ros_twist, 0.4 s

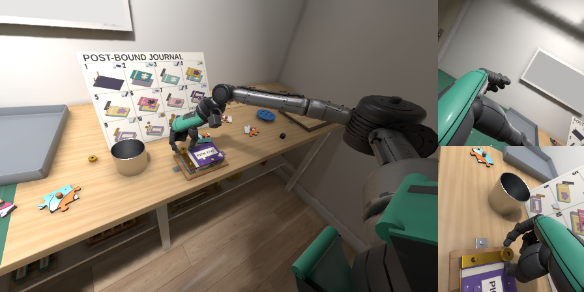R 553 -250 58, -2 0 -100, 61 79 -1, 12, tips 7 28 124, 24 65 125, 7 45 69, -10 42 62, -21 40 56. L 364 393 286, 69 -71 -14, -69 -60 -41, 96, tips 15 12 123, 21 -106 124, 4 -106 125, -13 -107 122, -28 -104 102. Base. Head -37 29. Camera 181 -54 439, 56 -52 -64, -58 -80 15

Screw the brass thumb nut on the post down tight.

right_twist: {linear: {x: 0.000, y: 0.000, z: 0.000}, angular: {x: 0.00, y: 0.00, z: 0.00}}
right_gripper: {position: 0.000}
right_thumb: {thumb_x: 0.023, thumb_y: 0.035, thumb_z: -0.006}
right_index: {index_x: -0.013, index_y: -0.037, index_z: -0.010}
right_middle: {middle_x: 0.000, middle_y: 0.000, middle_z: 0.000}
right_ring: {ring_x: 0.000, ring_y: 0.000, ring_z: 0.000}
right_little: {little_x: 0.000, little_y: 0.000, little_z: 0.000}
left_twist: {linear: {x: 0.000, y: 0.000, z: 0.000}, angular: {x: 0.00, y: 0.00, z: 0.00}}
left_gripper: {position: 0.096}
left_thumb: {thumb_x: 0.000, thumb_y: 0.000, thumb_z: 0.000}
left_index: {index_x: 0.000, index_y: 0.000, index_z: 0.000}
left_middle: {middle_x: 0.000, middle_y: 0.000, middle_z: 0.000}
left_ring: {ring_x: 0.000, ring_y: 0.000, ring_z: 0.000}
left_little: {little_x: 0.000, little_y: 0.000, little_z: 0.000}
cmd_vel: {linear: {x: 0.000, y: 0.000}, angular: {z: 0.000}}
head: {pan: 0.00, tilt: 0.00}
